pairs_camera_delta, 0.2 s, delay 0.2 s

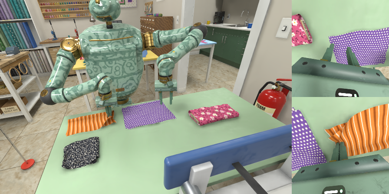R -212 102 837, 3 86 51, -97 14 -19, 2. L 110 27 782, 8 90 43, -99 2 13, 40. Base. Camera 1338, -5 -86 -51

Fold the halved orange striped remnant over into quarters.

R: position x=-5 y=-13 z=-9 rotation rx=+0.1 ry=+0.6 rz=-1.0 grip=-2 | L: position x=+0 y=+0 z=+0 | base forward=+0 left=+0 turn_left=+0.0
